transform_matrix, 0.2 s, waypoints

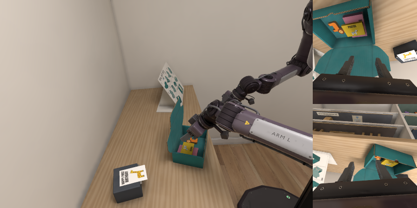R 431 -118 970, 59 4 -81, -31 93 -18, 57. L 569 112 998, 59 -21 -78, 34 94 0, 56. Base. Camera 482 673 1494, 31 -81 -50, -95 -29 -11
right matrix: -0.749 -0.306 0.588 0.431 -0.353 0.935 0.037 -0.118 -0.561 -0.179 -0.808 0.970; gripper: 0.057
left matrix: -0.736 0.340 0.586 0.569 0.265 0.940 -0.213 0.112 -0.623 -0.002 -0.782 0.998; gripper: 0.056
base: 0.000 0.000 0.000

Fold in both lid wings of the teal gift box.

right matrix: -0.677 -0.348 0.649 0.480 -0.379 0.920 0.098 -0.121 -0.631 -0.179 -0.754 0.974
left matrix: -0.713 0.436 0.549 0.583 0.342 0.900 -0.270 0.130 -0.612 -0.005 -0.791 1.015
